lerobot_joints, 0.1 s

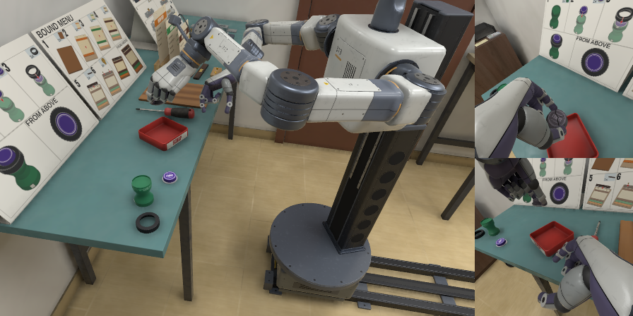R joints 59 59 -69 135 35 -56 110, 486 -83 72, 14 70 -70, 98 -20 0, 38, tips 15 11 124, 15 83 125, 6 43 75, -10 40 66, -21 39 59. L joints 96 10 -88 83 52 -90 122, 656 -38 145, 28 -31 -91, -74 -67 0, 16, tips 15 -24 124, 15 -67 125, 7 -45 63, -10 -42 56, -22 -42 51. Torso joints 606. Base. Camera 649 791 599, -21 -75 -63, -97 22 7
{"right_j1.pos": 59.5, "right_j2.pos": 58.7, "right_j3.pos": -68.8, "right_j4.pos": 134.8, "right_j5.pos": 34.9, "right_j6.pos": -55.8, "right_j7.pos": 110.1, "right_grip.pos": 39, "right_thumb_x.pos": 15.0, "right_thumb_y.pos": 10.7, "right_thumb_z.pos": 124.2, "right_index_x.pos": 15.3, "right_index_y.pos": 83.1, "right_index_z.pos": 125.4, "right_middle_x.pos": 6.3, "right_middle_y.pos": 43.5, "right_middle_z.pos": 74.5, "right_ring_x.pos": -9.8, "right_ring_y.pos": 40.4, "right_ring_z.pos": 66.2, "right_little_x.pos": -21.0, "right_little_y.pos": 38.9, "right_little_z.pos": 59.3, "left_j1.pos": 96.2, "left_j2.pos": 9.8, "left_j3.pos": -88.3, "left_j4.pos": 83.1, "left_j5.pos": 52.2, "left_j6.pos": -90.4, "left_j7.pos": 122.3, "left_grip.pos": 17, "left_thumb_x.pos": 15.0, "left_thumb_y.pos": -24.5, "left_thumb_z.pos": 124.2, "left_index_x.pos": 14.9, "left_index_y.pos": -67.0, "left_index_z.pos": 125.1, "left_middle_x.pos": 6.7, "left_middle_y.pos": -44.7, "left_middle_z.pos": 62.9, "left_ring_x.pos": -10.0, "left_ring_y.pos": -42.2, "left_ring_z.pos": 56.1, "left_little_x.pos": -21.9, "left_little_y.pos": -41.9, "left_little_z.pos": 51.0, "t1.pos": 605.6, "forward.pos": 0.0, "left.pos": 0.0, "turn_left.pos": 0.0}

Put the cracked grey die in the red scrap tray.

{"right_j1.pos": 59.6, "right_j2.pos": 59.2, "right_j3.pos": -68.9, "right_j4.pos": 134.9, "right_j5.pos": 35.5, "right_j6.pos": -55.5, "right_j7.pos": 109.7, "right_grip.pos": 39, "right_thumb_x.pos": 15.0, "right_thumb_y.pos": 10.6, "right_thumb_z.pos": 124.2, "right_index_x.pos": 15.2, "right_index_y.pos": 83.3, "right_index_z.pos": 125.4, "right_middle_x.pos": 6.3, "right_middle_y.pos": 43.5, "right_middle_z.pos": 74.7, "right_ring_x.pos": -9.9, "right_ring_y.pos": 40.5, "right_ring_z.pos": 65.6, "right_little_x.pos": -21.5, "right_little_y.pos": 38.9, "right_little_z.pos": 59.4, "left_j1.pos": 90.9, "left_j2.pos": 14.5, "left_j3.pos": -89.2, "left_j4.pos": 87.7, "left_j5.pos": 48.7, "left_j6.pos": -79.1, "left_j7.pos": 113.6, "left_grip.pos": 1, "left_thumb_x.pos": 16.1, "left_thumb_y.pos": -41.5, "left_thumb_z.pos": 120.1, "left_index_x.pos": 17.4, "left_index_y.pos": -50.8, "left_index_z.pos": 120.2, "left_middle_x.pos": 6.6, "left_middle_y.pos": -44.7, "left_middle_z.pos": 62.8, "left_ring_x.pos": -10.5, "left_ring_y.pos": -41.6, "left_ring_z.pos": 56.7, "left_little_x.pos": -21.2, "left_little_y.pos": -41.1, "left_little_z.pos": 51.4, "t1.pos": 605.7, "forward.pos": 0.0, "left.pos": 0.0, "turn_left.pos": 0.0}
